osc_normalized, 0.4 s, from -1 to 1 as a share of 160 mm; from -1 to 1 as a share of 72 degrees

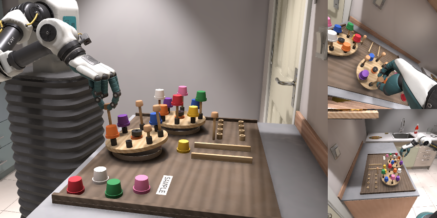R 512 -448 135, 12 6 -99, 99 -1 12, 11, tips 16 34 124, 24 60 126, 6 60 125, -10 43 56, -22 41 51. Base. Camera 957 -1166 350, -35 90 -26, 93 37 0

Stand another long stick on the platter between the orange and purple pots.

[0.005, 0.000, -0.022, 0.000, 0.000, 0.000, 1.00, 0.000, 0.000, 0.000, 0.000, 0.000, 0.000, 0.000, 0.000, 0.000, 0.000, 0.000, 0.000, 0.000, 0.000, 0.000, 0.000, 0.000, 0.000]
